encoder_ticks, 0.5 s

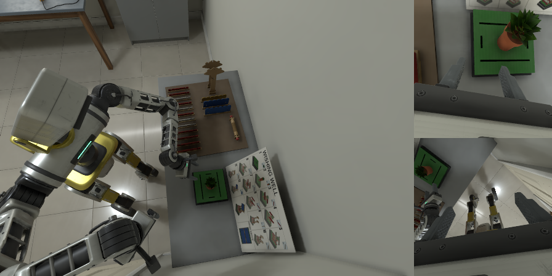R joints 132 28 -106 80 -56 101 -125, 450 -143 449, 0 0 -100, -10 -100 0, 110. L joints 37 35 -57 115 17 -96 78, 462 168 98, 53 17 -83, 34 -94 2, 62. Torso joints 461. Base. Camera 584 -62 1123, -13 38 -92, 91 42 4
3545,2370,841,2958,1417,3200,629,110,2465,2441,1402,3361,2242,951,2930,62,461,0,0,2048

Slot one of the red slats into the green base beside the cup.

3546,2370,841,2957,1417,3201,629,110,2340,2609,1552,3471,2494,909,3017,62,461,0,0,2048
